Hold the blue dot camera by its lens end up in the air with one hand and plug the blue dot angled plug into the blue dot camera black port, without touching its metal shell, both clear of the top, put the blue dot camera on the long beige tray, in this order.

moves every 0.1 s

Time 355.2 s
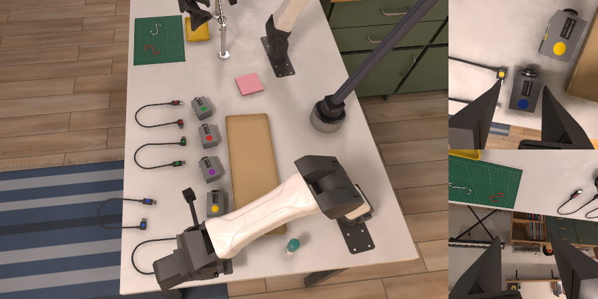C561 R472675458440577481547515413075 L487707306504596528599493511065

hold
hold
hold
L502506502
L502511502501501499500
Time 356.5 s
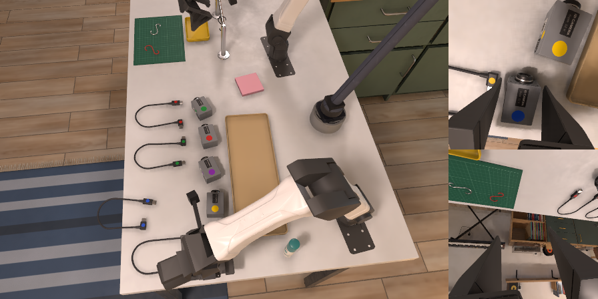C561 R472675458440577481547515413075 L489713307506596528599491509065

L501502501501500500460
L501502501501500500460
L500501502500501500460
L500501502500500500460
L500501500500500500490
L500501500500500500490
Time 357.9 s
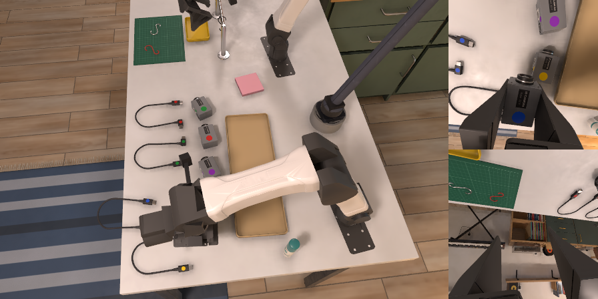C561 R472675458440577481547515413075 L483693322505596526600495500045

L473473545498507510500
L475478548499507510500
L480482551500507509500
L484485553501507508500
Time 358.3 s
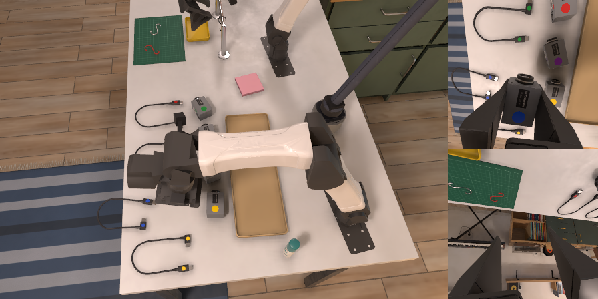C561 R472675458440577481547515413075 L474685340496597525599507489045

L487487555501507507500
L491488558501507507500
L495490559502507506500
L500492558502507505500
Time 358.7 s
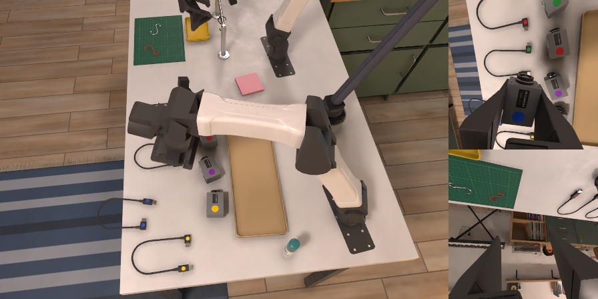C561 R472675458440577481547515413075 L472682362492596527597513480045

L503495558502507504500
L507497558502508504500
L511499557502507503500
L515502556502507501500
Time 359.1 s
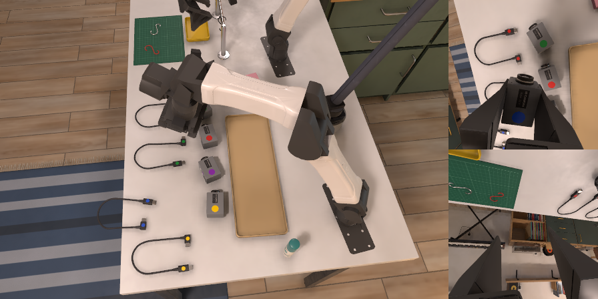C561 R472675458440577481547515413075 L476682381493596529595516471045

L519505555502507500500
L522508552501507499500
L526513548500507497500
L529518545498506495500
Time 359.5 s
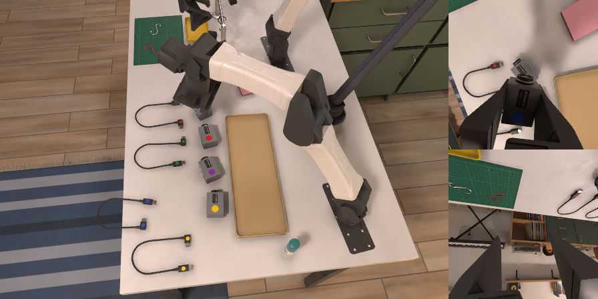C561 R472675458440577481547515413075 L485686401499596529592513462045

L532524538497506493500
L535529531495505492500
L534534524494505491500
L529541516494503491500
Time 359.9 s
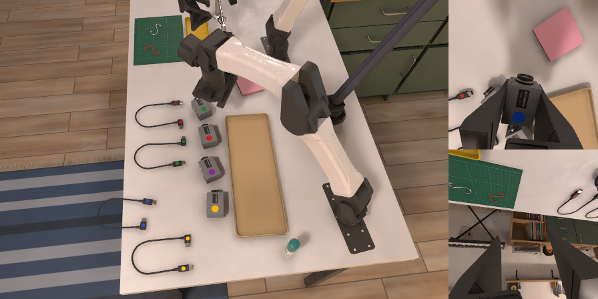C561 R472675458440577481547515413075 L499699414513597521589498454045

L521542511496502493500
L513538506
L505531503499501498500
L503526501
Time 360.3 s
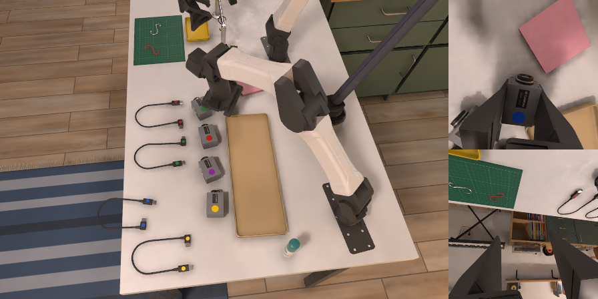C561 R472675458440577481547515413075 L503710416516597519588495453045

L502520499
L503518497
L503517498
hold
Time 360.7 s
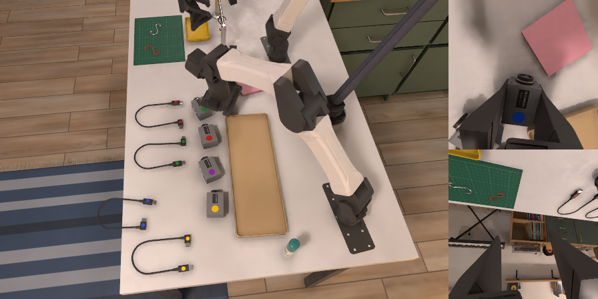C561 R472675458440577481547515413075 L504712416518597519588493453045

hold
L497510500
hold
L497510502499500501500
L497512501
L497513501
L497516501
hold
hold
L497516501499500501520
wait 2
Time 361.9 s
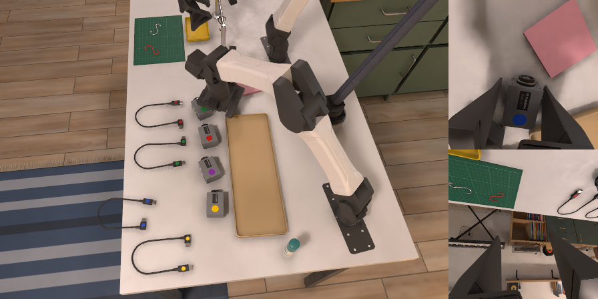C561 R472675458440577481547515413075 L504714416518596520588494453065

hold
L499510499
L500498496
L501483492499500499500
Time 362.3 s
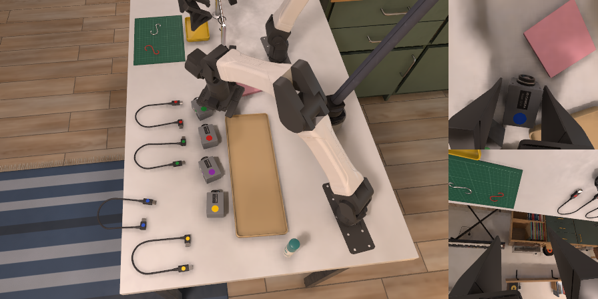C561 R472675458440577481547515413075 L504713415518596519588493453065

L501467486500502500500
L497453478501503503500
L493447471502505507500
L493450466503507509500
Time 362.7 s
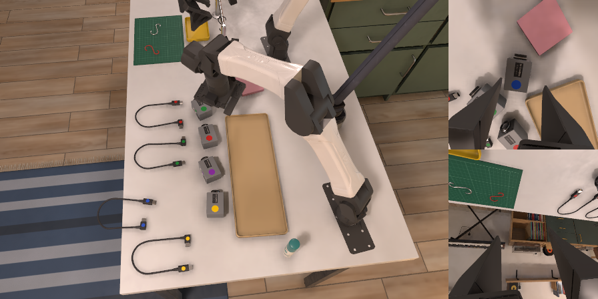C561 R472675458440577481547515413075 L503697406515597519586497448065

L494459461503511510500
L495471457502513511500
L495483456501514512500
R500500500500499499500 L494491458500514512500
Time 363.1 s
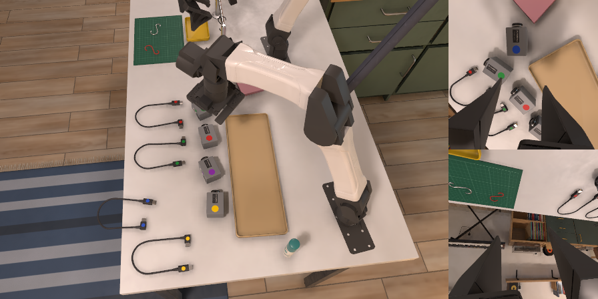C561 R472675458440577481547515413075 L500687390503598521575512435065

R502503497500498498500 L492497459500515513500
R506506492500497497500 L490501460499515513500
R510509488501495496500 L488504460498514513500
R515512483501493495500 L485506460497514513500
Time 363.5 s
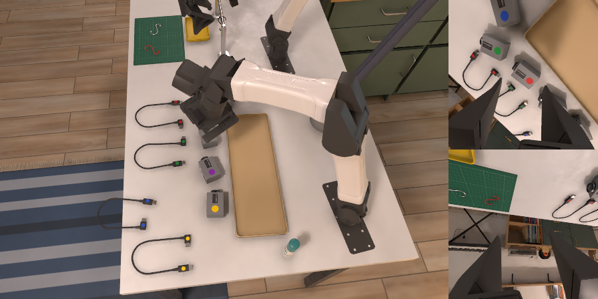C561 R474677455444580478552514416075 L496689375489597520557523421065

R520514480501491493500 L484509460496514512500
R523515478502490492500 L481510460495514512500
R523514479503489492500 L478511460494513512500
R522512480503489493500 L475511459493513512500
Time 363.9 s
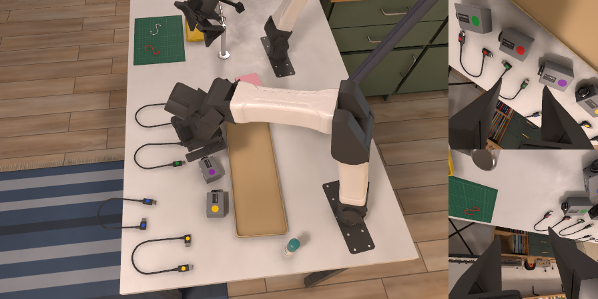C561 R481682447454585474563510423075 L489692362479596517540525412065

R522511480503489493500 L470510457492513512500
R521511480504489492500 L467509457492513512460
R521512480504489492500 L464510457492512510460
R521513479505489492500 L462512457491511508460
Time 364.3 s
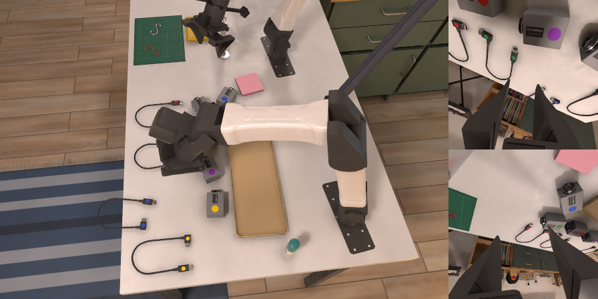C561 R489686439467590471575506434075 L476696345466593512521520404041

R521514477505489493500 L461511458491509507478
R521516475505489492490 L461510457491509507500
R522519475505490493500 L461510458492508507500
R522521476505491494500 L461510458492507506500
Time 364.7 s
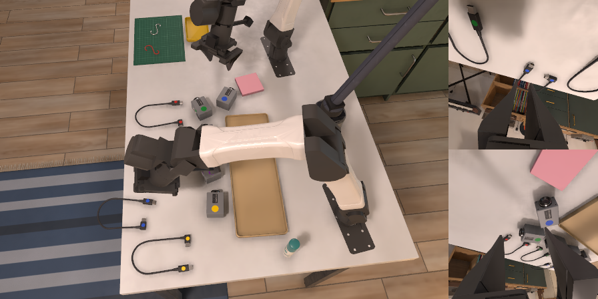C561 R498693428481595473585502447065 L459700327458591505506508401019

R520521479504492495500 L462512457492506505500
R517519482504494496500 L463512458493505505500
R513514487503496498500 L472510466494504504500
R510511491502497499500 L479505476496503503500
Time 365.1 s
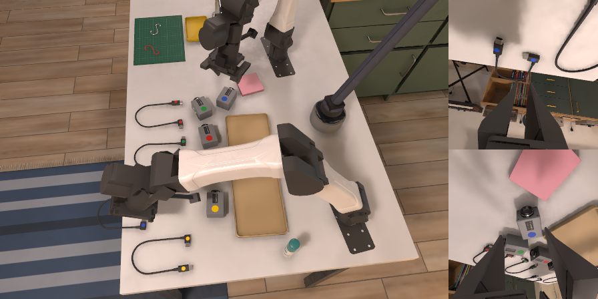C561 R504699422487596476589500454065 L448705313455589500499500400019

R505507496501498499500 L487502487498501503500
R502504498
hold
hold
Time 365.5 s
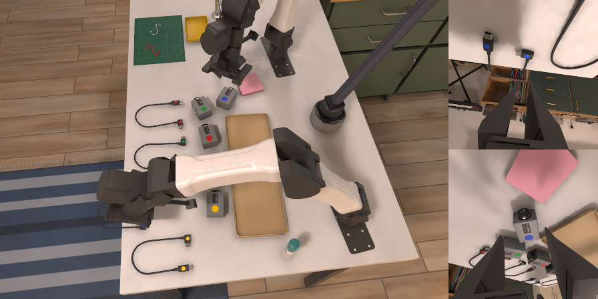C561 R505700421489597476590500456065 L445704311452588500499499400019

R500506498 L498510498500501499500
R500512496 L495516497
R500519495 L494524497
R500522496501500499500 L494526497
